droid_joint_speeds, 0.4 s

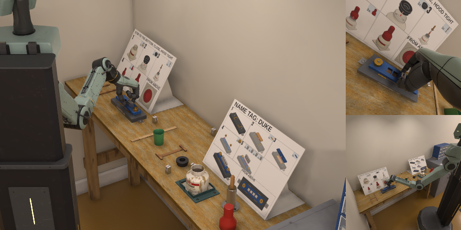R joints 14 35 73 -28 -80 45, 745 -245 59, 2 -3 -100, 49 -87 4, 13, tips 19 33 149, 20 80 150, 8 52 86, -13 48 77. Torso joints 595. Base. Camera -1559 -460 1366, 86 0 -52, 0 -100 0

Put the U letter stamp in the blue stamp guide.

[0.01, 0.02, 0.18, 0.00, -0.14, -0.09, 0.85, 0.000, -0.007, 0.000, 0.001, 0.006, 0.000, 0.000, -0.001, 0.007, 0.000, 0.000, 0.000, 0.000, 0.000, 0.000, 0.000]
